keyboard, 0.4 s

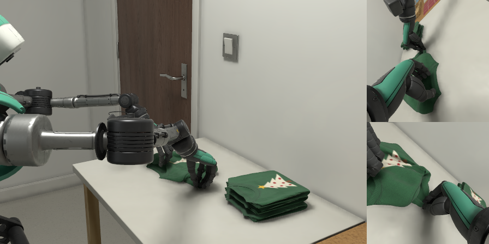R 49 577 1197, -2 100 5, 79 -2 61, 0, tips 16 39 125, 22 52 126, 3 49 125, -13 47 122, -28 49 109. L -90 558 1322, 10 99 8, -78 3 62, 40, tips 15 -19 124, 21 -74 125, 4 -75 125, -12 -75 122, -27 -77 109. Base. Camera 593, 0 30 95, 100 -1 0

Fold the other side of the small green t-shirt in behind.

L> f14 s1 i2 e4 l1 x1
